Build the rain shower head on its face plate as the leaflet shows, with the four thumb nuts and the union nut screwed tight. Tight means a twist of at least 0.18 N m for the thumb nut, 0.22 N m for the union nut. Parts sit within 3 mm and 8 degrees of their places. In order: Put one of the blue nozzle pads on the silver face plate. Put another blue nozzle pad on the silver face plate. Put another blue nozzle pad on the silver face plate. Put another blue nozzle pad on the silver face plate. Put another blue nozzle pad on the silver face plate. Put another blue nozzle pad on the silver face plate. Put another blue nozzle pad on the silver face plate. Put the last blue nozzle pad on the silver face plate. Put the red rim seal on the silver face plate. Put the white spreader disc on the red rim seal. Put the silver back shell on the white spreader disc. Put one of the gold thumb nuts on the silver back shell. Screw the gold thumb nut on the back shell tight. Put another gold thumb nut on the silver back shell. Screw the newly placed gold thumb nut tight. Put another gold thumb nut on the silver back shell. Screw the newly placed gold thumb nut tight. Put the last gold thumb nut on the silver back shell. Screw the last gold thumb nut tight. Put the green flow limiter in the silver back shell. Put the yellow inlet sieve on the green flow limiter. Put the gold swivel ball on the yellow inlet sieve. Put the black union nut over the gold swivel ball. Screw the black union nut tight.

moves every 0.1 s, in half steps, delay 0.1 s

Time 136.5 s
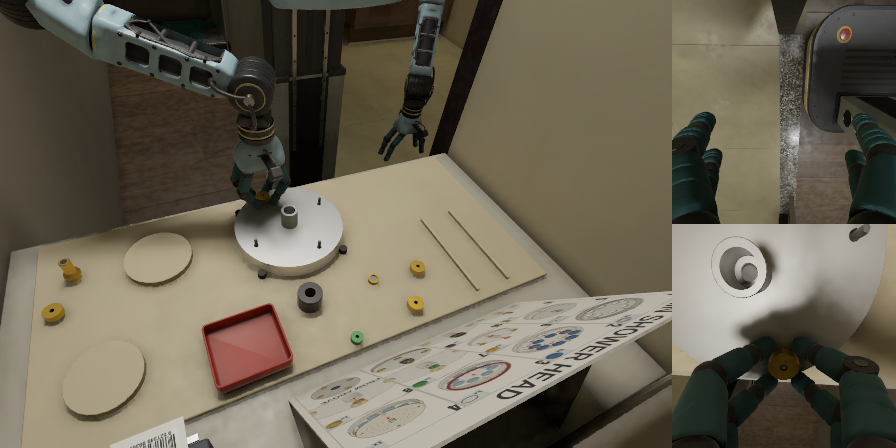C547 R474624381500600500417500444012t519486631i519514631m481514631r481486631e404540383 L567678502500600500409500458111t519566631i519434631m481434631r481566631e570555536

R500500500500356500500
R500500500499354499500
R500500500500354500500
R499500501500354500500
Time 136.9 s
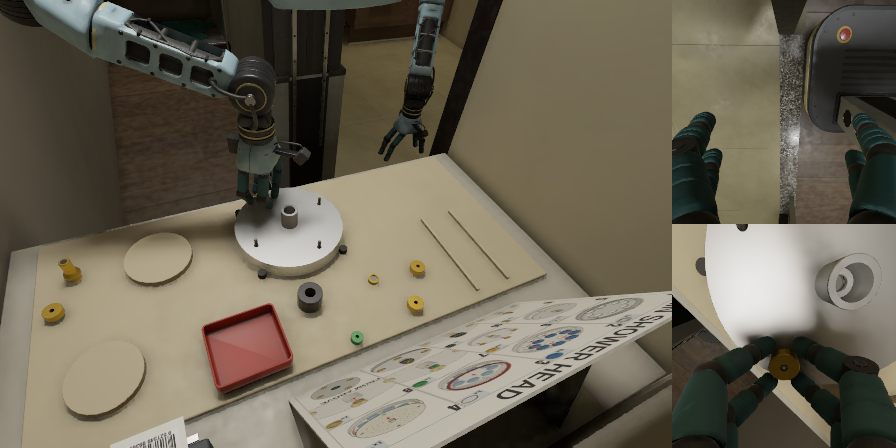C547 R474624380500600500488500401012t519486631i519514631m481514631r481486631e404539382 L567678502500600500409500458111t519566631i519434631m481434631r481566631e570555537

R499500501500354500500e505488491
R500500500500354500500
R500498500500354500500
R500498500500354500500
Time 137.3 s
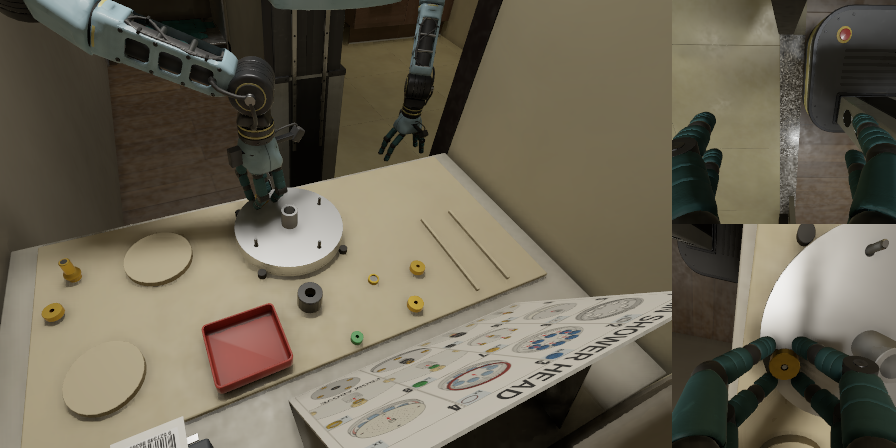C547 R474624381500600500569500428012t519486631i519514631m481514631r481486631e405537381 L567678502500600500409500458111t519566631i519434631m481434631r481566631e570555537

R500500500499354501500
R500500500499352501500e506488490
R501500501499352501500
R500500500500354500500
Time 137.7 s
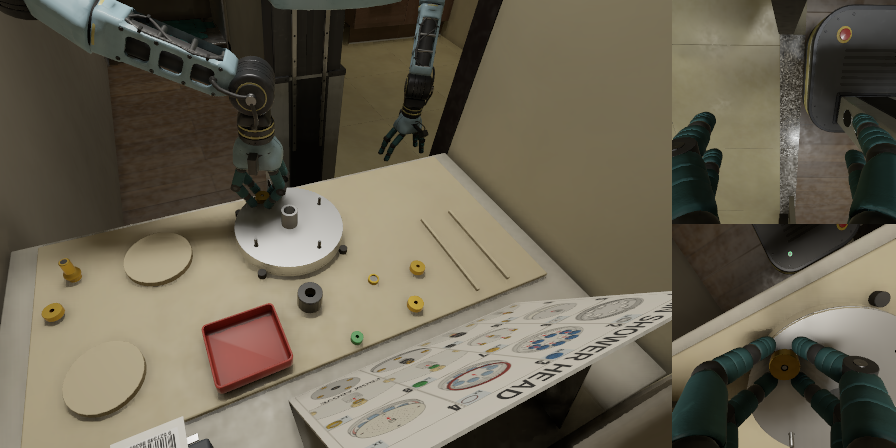C547 R474624380500600500600500508012t519486631i519514631m481514631r481486631e406536380 L567678502500600500409500458111t519566631i519434631m481434631r481566631e570555537

R500500500500354500500
R500498500500354500500
R499500501499354501500
R501500501499354501500e509490490
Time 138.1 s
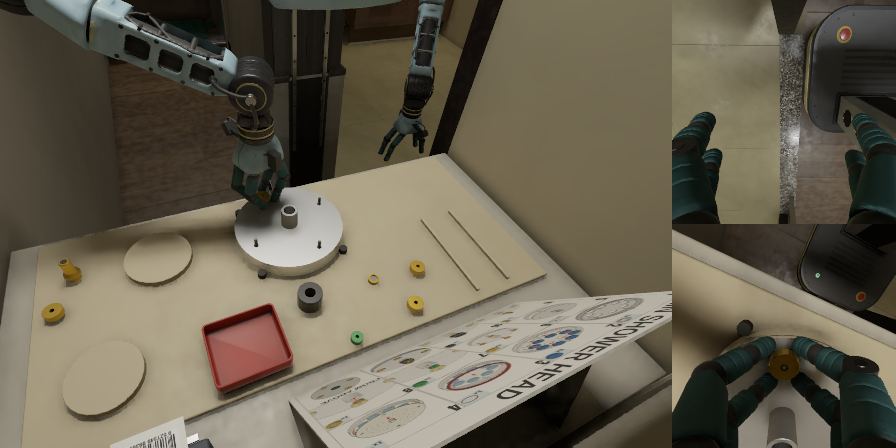C547 R474624380500600500557500582012t519486631i519514631m481514631r481486631e406534379 L567678502500600500409500458111t519566631i519434631m481434631r481566631e570555536

R501500501499354501500
R501498499499354501500
R500498500500354500500
R499500501500352500500e508486491
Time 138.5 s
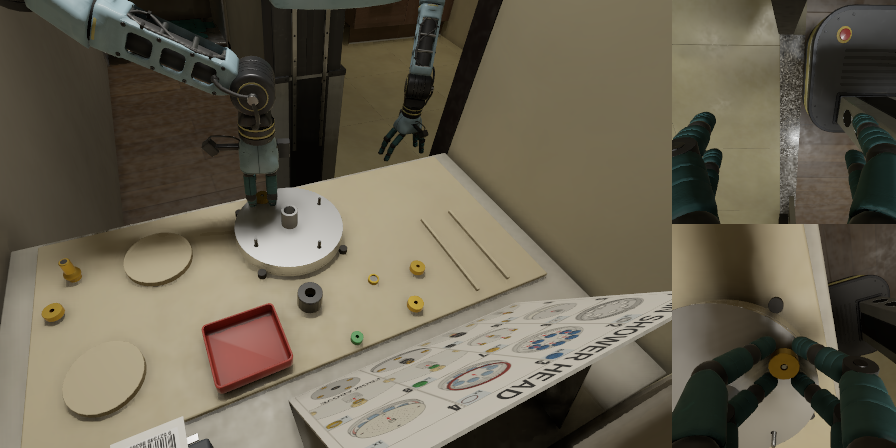C547 R474624380500600500473500596012t519486631i519514631m481514631r481486631e407532377 L567678502500600500409500458111t519566631i519434631m481434631r481566631e570555536

R499500501500352500500t500505500i500495500m500494500r500505500
R500500500499354501500
R500500500499362501500t500505500i500495500m500494500r500505500
R500500500499402501500t500505500i500495500m500494500r500505500
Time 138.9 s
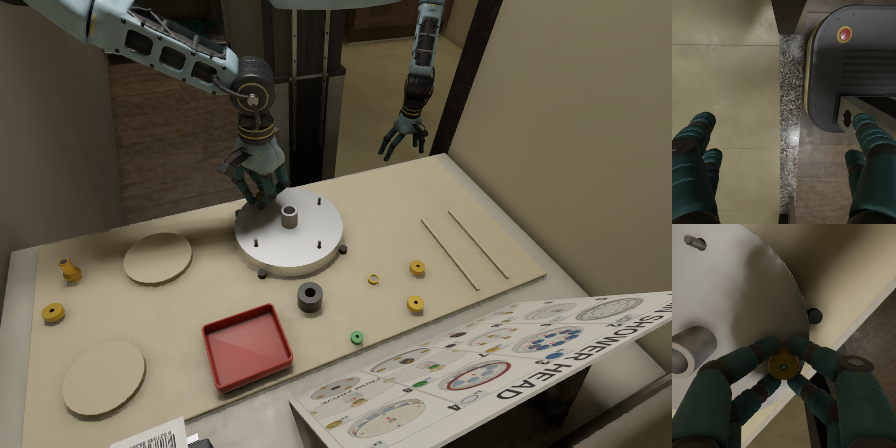C547 R474624381500600500409500541004t519490631i519511631m481510631r481490631e409530376 L567678502500600500409500458111t519566631i519434631m481434631r481566631e570555536

R500500500500456500500t500505500i500495500r500505500
R500500500500532500500t500502499i500497499m500497499r500503499
R500502500500594500500t500506497i500491496m500491496r500509496e497508503
R500502500500630500500t500509496i500487494m500486494r500513494
